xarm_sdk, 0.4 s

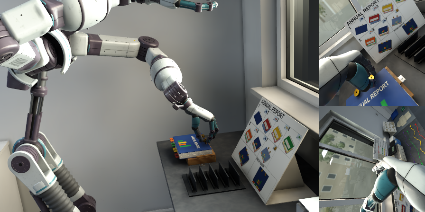R 626 -440 738, 95 30 -1, 27 -87 -41, 119, tips 21 -14 152, 30 130 154, 6 130 155. L 677 -45 90, 0 0 -100, -99 16 0, 13, tips 21 -43 153, 34 -73 154, 9 -78 154. Base. Camera 396 -1630 740, 5 96 -28, 99 -9 -10
right.set_servo_cartesian([625.7, -440.5, 737.6, -91.1, -65.8, -71.6])
right.set_gripper_position(850)
right.move_thumb(21.3, -13.6, 151.9)
right.move_index(29.9, 129.6, 153.6)
right.move_middle(5.8, 130.2, 154.5)
left.set_servo_cartesian([677.0, -45.2, 89.9, -179.8, 0.2, -99.2])
left.set_gripper_position(91)
left.move_thumb(21.5, -42.5, 152.9)
left.move_index(33.9, -72.8, 154.4)
left.move_middle(8.6, -78.4, 154.2)
base.move(0.0, 0.0, 0.0)

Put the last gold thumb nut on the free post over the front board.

right.set_servo_cartesian([625.4, -440.4, 737.6, -91.0, -65.8, -71.6])
right.move_thumb(21.2, -13.5, 151.9)
left.set_servo_cartesian([677.4, -45.1, 83.9, -179.8, 0.2, -99.2])
left.set_gripper_position(0)
left.move_thumb(23.4, -60.7, 146.9)
left.move_index(31.9, -62.8, 150.4)
left.move_middle(8.3, -68.6, 150.4)
base.move(0.0, 0.1, 0.0)
